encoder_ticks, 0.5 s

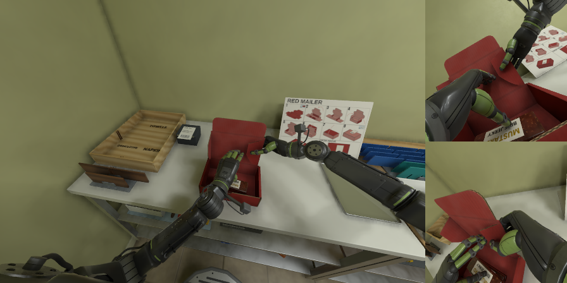R joints 67 47 -76 89 110 -30 36, 556 -73 157, -18 86 -48, 98 14 -11, 13, tips 14 34 123, 21 61 124, 4 63 124, -12 63 121, -27 62 109. L joints 9 9 -42 113 -37 -40 53, 501 -20 101, 70 -28 -66, -66 10 -75, 96, tips 15 12 123, 21 -105 124, 4 -106 126, -12 -107 122, -28 -103 103. Torso joints 454. Base. Camera 104 14 581, 74 14 -66, 18 -98 0
2805,2580,1187,3063,3297,1708,2461,13,14,34,123,21,61,124,4,63,124,-12,63,121,-27,62,109,2155,2155,1570,3332,1629,1589,2646,96,15,12,123,21,-105,124,4,-106,126,-12,-107,122,-28,-103,103,454,0,0,2048

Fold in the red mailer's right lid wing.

2798,2575,1194,3051,3309,1698,2442,9,16,36,123,21,61,125,4,63,125,-12,65,121,-28,62,109,2145,2152,1574,3317,1608,1607,2659,96,16,23,118,21,-105,125,4,-106,126,-12,-107,122,-28,-104,102,453,0,0,2048
